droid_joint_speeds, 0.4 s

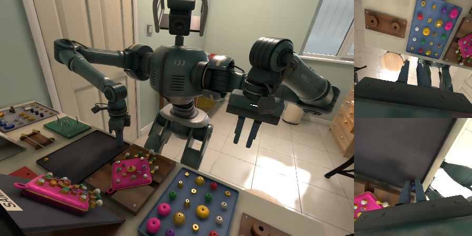R joints 102 25 -111 118 -89 71 -36, 351 -59 28, 1 0 -100, -79 -61 0, 13. L joints 96 83 -69 117 104 -113 41, 333 385 210, -1 -1 -100, 7 -100 1, 20. Torso joints 327. Base. Camera 740 411 451, -78 -43 -46, -51 86 7

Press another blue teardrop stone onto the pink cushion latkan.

[0.15, -0.18, 0.12, -0.20, 0.27, 0.09, 0.76, 1.00, 0.00, 0.00, 0.00, 0.00, 0.00, 0.00, 0.00, 0.82, 0.001, 0.000, 0.000, 0.000]
